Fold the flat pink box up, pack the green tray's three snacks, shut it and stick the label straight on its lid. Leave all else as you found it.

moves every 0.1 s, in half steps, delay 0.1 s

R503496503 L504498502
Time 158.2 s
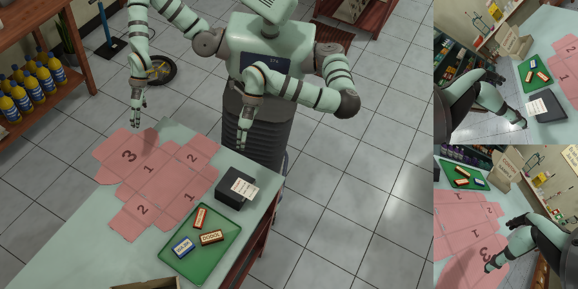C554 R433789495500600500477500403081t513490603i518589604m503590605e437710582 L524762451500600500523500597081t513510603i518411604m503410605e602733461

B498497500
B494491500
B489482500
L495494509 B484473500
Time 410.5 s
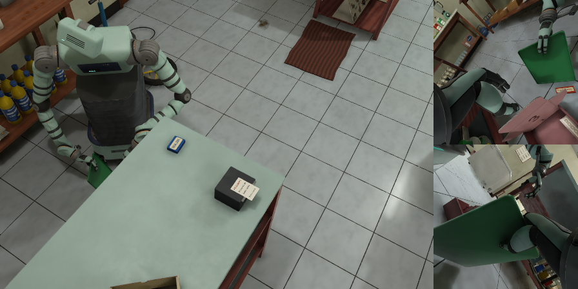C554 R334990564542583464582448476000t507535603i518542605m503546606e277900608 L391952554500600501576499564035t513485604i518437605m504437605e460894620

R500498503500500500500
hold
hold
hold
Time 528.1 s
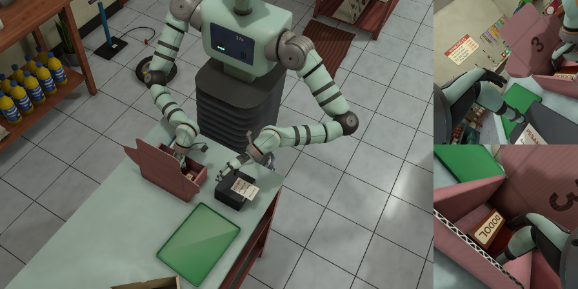C554 R466841460500600500447500415079t512489603i517581606m503581606e442794546 L513807440463590479571542556075t513504605i518417606m503417606e618779480

R501498504t500499500i500502500m500502500
R501492507t500496498i500506499m500507500
R499468506t500496498i500507498m500508499
R501440504t500498499m500507499
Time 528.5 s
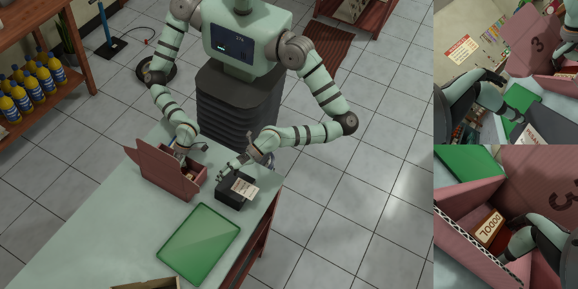C554 R466837461500600500447500415081t512486602i517588605m503588605e441794546 L513807440463590479571542556075t513504605i518417606m503417606e618779480

R501424504t500501501i500503499
R500416503e494484487
R501412502e496480483
R500418503e499484483
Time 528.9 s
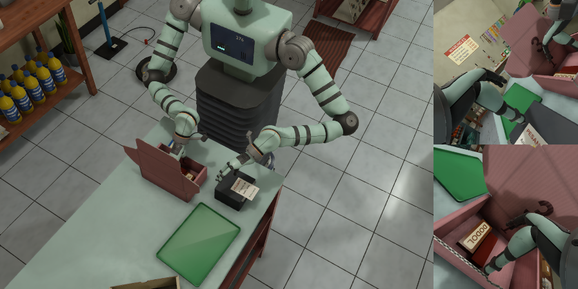C554 R466821461500600500447500415081t512487602i518590604m503591605e440791544 L513807440463590479571542556075t513504605i518417606m503417606e618779480

R500450503
hold
R500496503
hold
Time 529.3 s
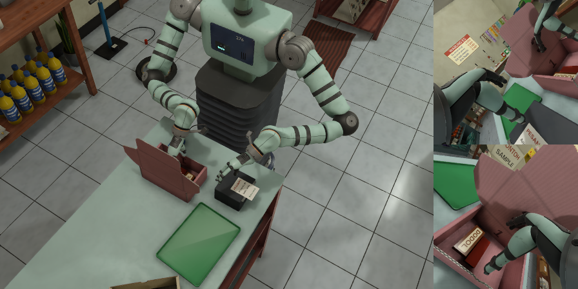C554 R466815461500600500447500415081t512488603i518590604m503591605e440790543 L513807440463590479571542556075t513504605i518417606m503417606e618779480

R499498506500498500500t500504501i500496501m500497500
R500498516500486500500t500506502i500494502m500495501
R499496527500472503500i500496501m500495500
R495496532499466506500t500508501i500494500m500495500
R496496534501464504500t500501500i500495500m500495500
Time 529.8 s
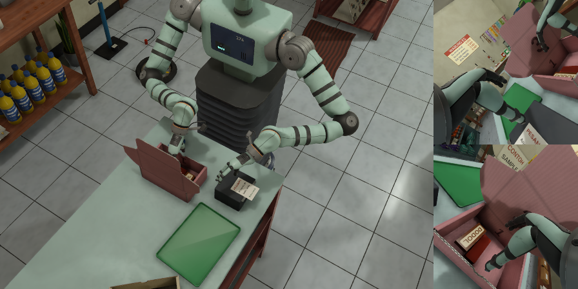C554 R466815465498600500460499408080t512493604i517585605m503586605e434790547 L513807440463590479571542556075t513504605i518417606m503417606e618779480

R498496532501464504500t500504500m500495500
R497496531501466504500t500504500i500498500m500498500
R497496531503466503500t500502500i500499500m500498500
R495496532500466503500t500502500i500498500
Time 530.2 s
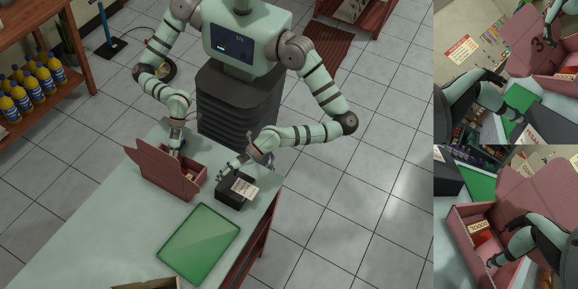C554 R465815471494600499486498401069t512499605i517580605m503581605e426789554 L513807440463590479571542556075t513504605i518417606m503417606e618779480

R496496534500466503500t500499500i500501500
R496496534501464504500
R497496531501464504500
R497496531503466503500
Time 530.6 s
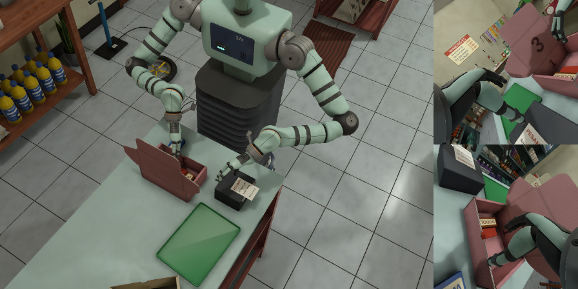C554 R464814479491600497517498401070t512498605i517581605m503580605e419786560 L513807440463590479571542556075t513504605i518417606m503417606e618779480

R498496532503466503500
R497496531501466504500
R495496532501466504500
R495496532501464504500
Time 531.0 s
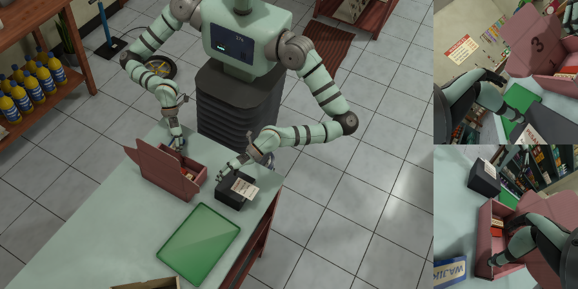C554 R464814485489599495539500408070t512498605i517581605m503580605e414783566 L513807440463590479571542556075t513504605i518417606m503417606e618779480

R498496532500464503500
R498496532500466503500
R498496532501466504500
R497496531501466504500
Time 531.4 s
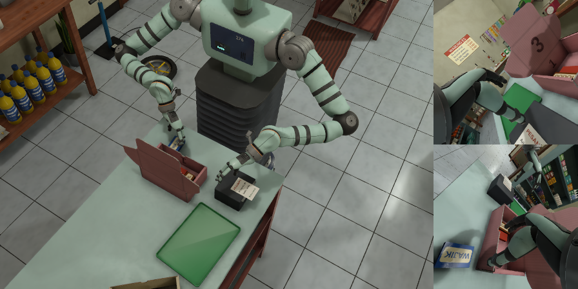C554 R463814492487599492563502422070t512498605i517581605m503580605e409779571 L513807440463590479571542556075t513504605i518417606m503417606e618779480

R497496531501464504500
R498496532503464503500
R498496532503466503500
R497504531501468504500
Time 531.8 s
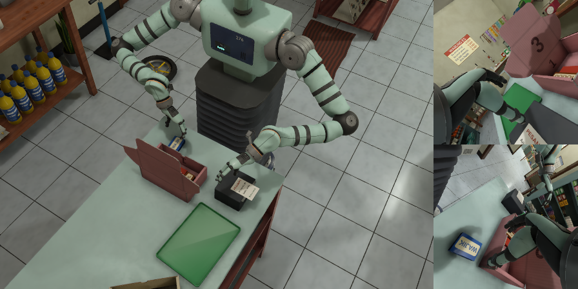C554 R462813498487599489581505442070t512498605i517581605m503580605e406775574 L513807440463590479571542556075t513504605i518417606m503417606e618779480

R498538523501476504500
R499566514501486502500
R501548507500494500500
R500514503
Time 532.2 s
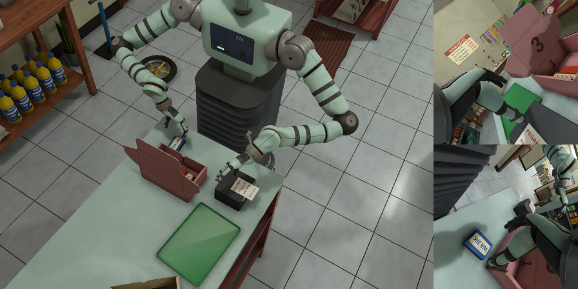C554 R462824502487598487590506456070t512498605i517581605m503580605e408779577 L513807440463590479571542556075t513504605i518417606m503417606e618779480

R500500503
hold
R501502502
R501524502
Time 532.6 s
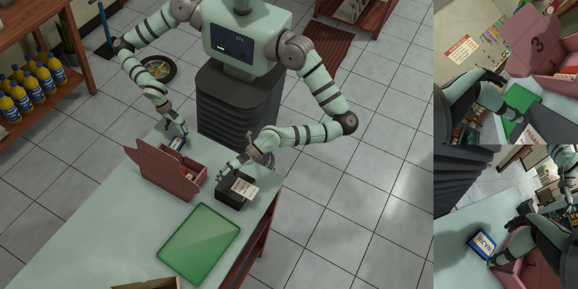C554 R462824502487598487589507456070t512498605i517581605m503580605e408780578 L513807440463590479571542556075t513504605i518417606m503417606e618779480

R501548502
R500556503
R500554503
R501544502
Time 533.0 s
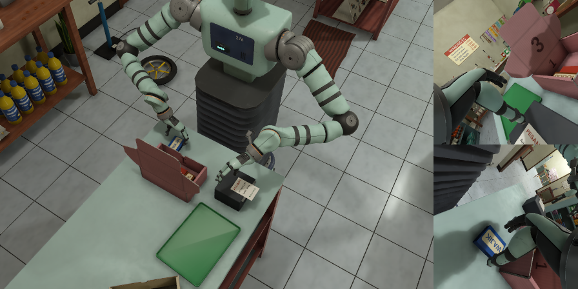C554 R462836502487598488589506456070t512498605i517581605m503580605e411786579 L513807440463590479571542556075t513504605i518417606m503417606e618779480

R501530502t500502500i500497500m500497500
R501516502t500504500i500495500m500495500
R500506503i500495500m500495500
Rt500504500i500495500m500495500
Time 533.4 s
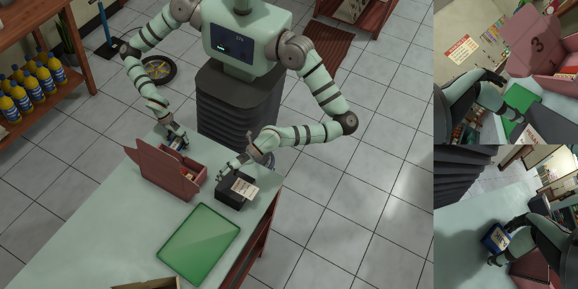C554 R462841502487598488589506456062t512501605i517576605m504576605e413788580 L513807440463590479571542556075t513504605i518417606m503417606e618779480

Rt500503500i500495500m500495500
Rt500503500i500495500m500495500
Rt500503500i500495500m500495500
Rt500503500i500495500m500495500
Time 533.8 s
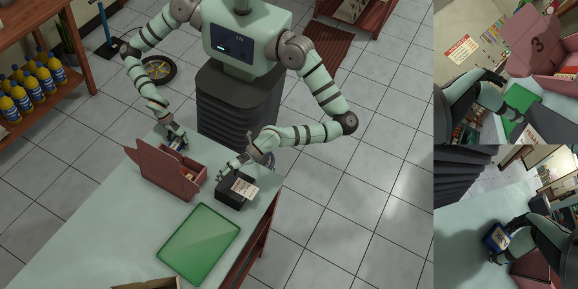C554 R462841502487598487589506456053t512505605i517571605m504570605e413788580 L513807440463590479571542556075t513504605i518417606m503417606e618779480

Rt500504500i500495500m500495500
Ri500495500m500495500
Rt500499500i500495500m500495500
Rt500502500i500499500m500499500
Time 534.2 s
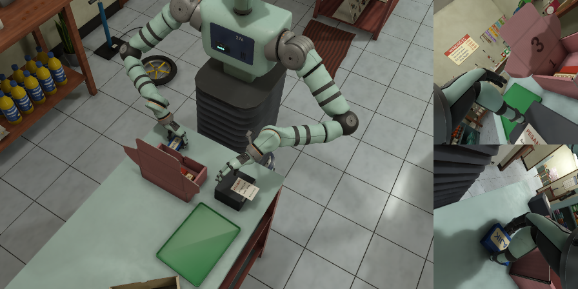C554 R462841502487598487589506456047t513506605i517566605m504566605e413788580 L513807440463590479571542556075t513504605i518417606m503417606e618779480

Rt500508500i500497500
R501490502t501514499i500495499m500499499
R501456502t501514499i500494499m500497499
R501418502t501513499i500491499m500494499
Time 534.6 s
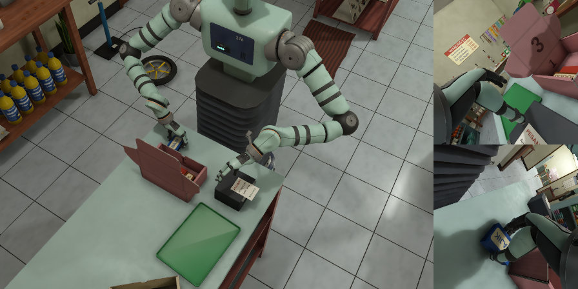C554 R462837502487598487589507456045t513509605i517566605m504566605e412786579 L513807440463590479571542556075t513504605i518417606m503417606e618779480

R501402502i500490499m500493499e475456485
R500402500e476454480
R495412484t500513499
R491428464500502500500
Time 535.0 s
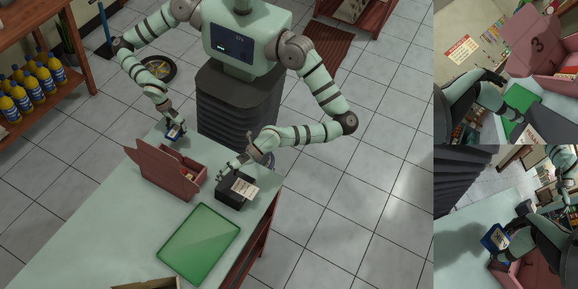C554 R462817501486598487589507456044t513508605i518565605m504565605e406776575 L513807440463590479571542556075t513504605i518417606m503417606e618779480

R488456438500506500500
R483484416500508500500
R480496408500508500500
R480500408500508500500
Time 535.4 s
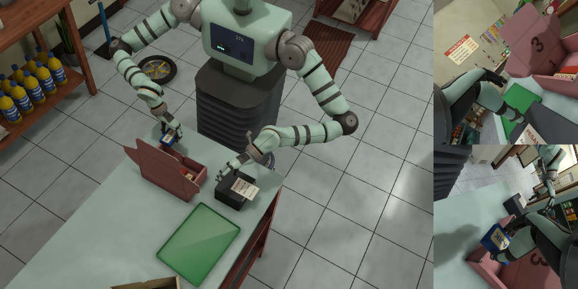C554 R458812483486598489587507451044t513508605i518565605m504565605e409772562 L513807440463590479571542556075t513504605i518417606m503417606e618779480

R480512415498508501500
R484528426498506501500
R489556455
R495582484
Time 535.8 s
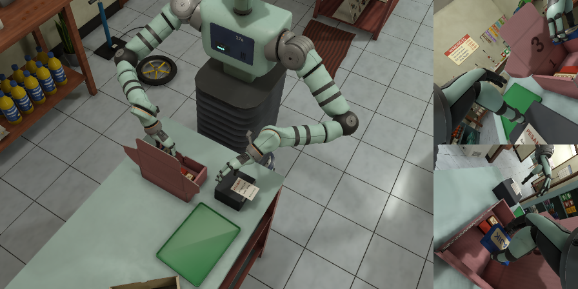C554 R454819467486598490585507448044t513508605i518565605m504565605e416774551 L513807440463590479571542556075t513504605i518417606m503417606e618779480

R497594500
R498592501
R500564503
R501532504498502501500
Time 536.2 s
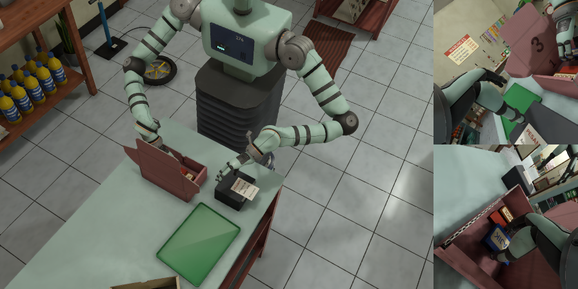C554 R454837467486598490585507448044t513508605i518565605m504565605e422783551 L513807440463590479571542556075t513504605i518417606m503417606e618779480

R501516504
R498510504t500510499i500494499m500496499
R500506503t500503500i500498500m500499500
R500502503t500499500i500501500m500501500
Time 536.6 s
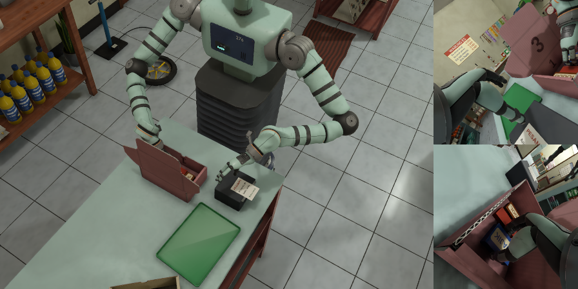C554 R454840467485598489584507447045t513508605i518565605m504565605e423784552 L513807440463590479571542556075t513504605i518417606m503417606e618779480

R498500504t500499500
R495498504t500499500i500502500m500502500
R495498504t500498500i500503500m500503500
R497496505t500495500i500508500m500508500
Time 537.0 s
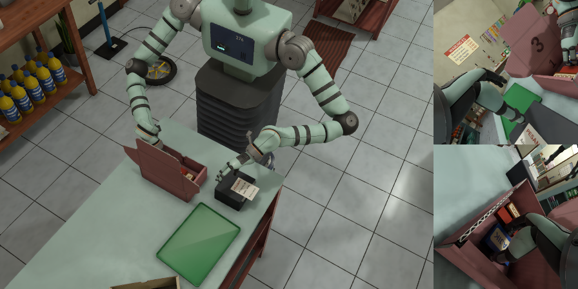C554 R453840467485598489584507447049t513505605i518567606m503567605e423784552 L513807440463590479571542556075t513504605i518417606m503417606e618779480

Rm500510500
Rt500499500m500507500
Rt500502500m500502500
hold
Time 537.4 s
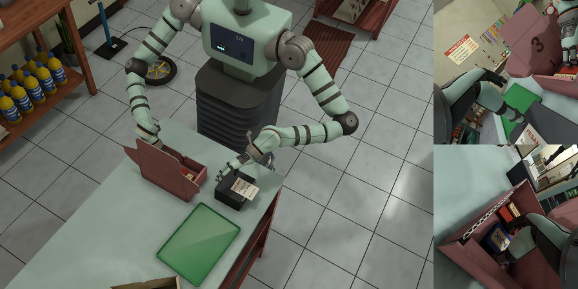C554 R453840467485598489584507447059t513503605i518574606m503575605e423784552 L513807440463590479571542556075t513504605i518417606m503417606e618779480

R498492501
R498468501
R500442503
R502424506
R502414506
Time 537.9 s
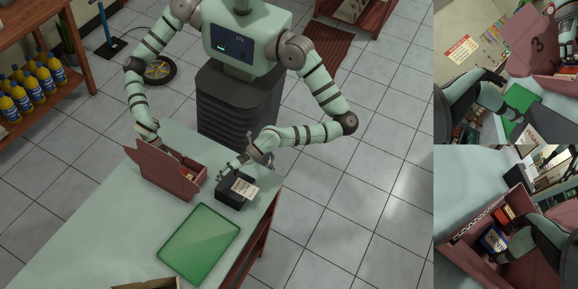C554 R453832467485598489584507447058t513504605i518574606m503575606e419779552 L513807440463590479571542556075t513504605i518417606m503417606e618779480

R502412506
R499416508500502497500t500498500i500502500m500501500
R485444525501512492500
R468474544501524486500
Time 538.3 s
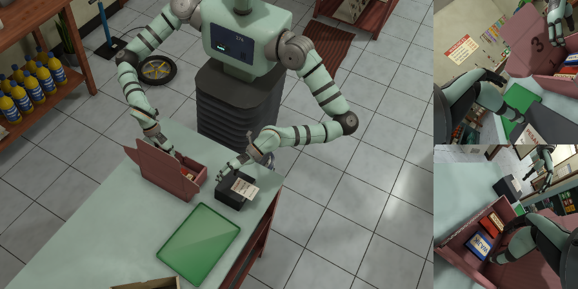C554 R453814469486598489583506445059t513503605i518575606m503575606e413772554 L513807440463590479571542556075t513504605i518417606m503417606e618779480

R462488554502530483500m500501500e470510568
R460490556500530484500
R459490554500530484500
R462488551502530483500t500497500i500504500m500504500
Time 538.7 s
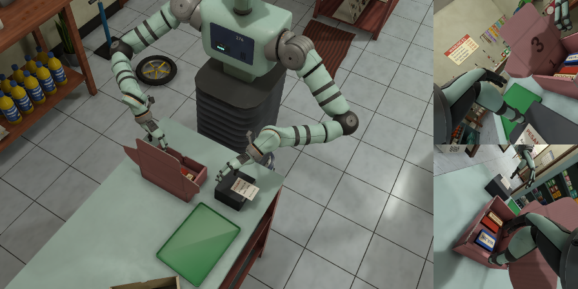C554 R445811480496600492569497428061t513502605i518576606m503576605e406773570 L513807440463590479571542556075t513504605i518417606m503417606e618779480

R464490547500530484500t500494500i500507500m500507500
R466492541496530485500t500494500
R470492530491530489500
R472494523489530493500
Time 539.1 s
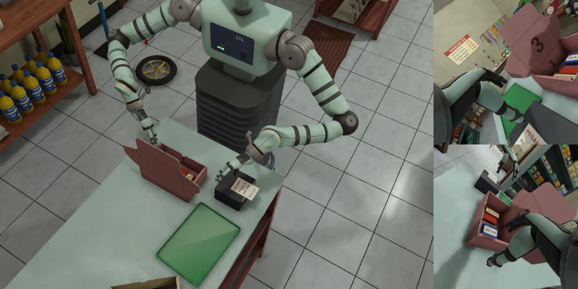C554 R436809490506599488547487413074t513496605i518583606m503583606e403772585 L513807440463590479571542556075t513504605i518417606m503417606e618779480

R474494519486530496500
R476494515485530494500
R476494515485530494500
R476496515486530496500
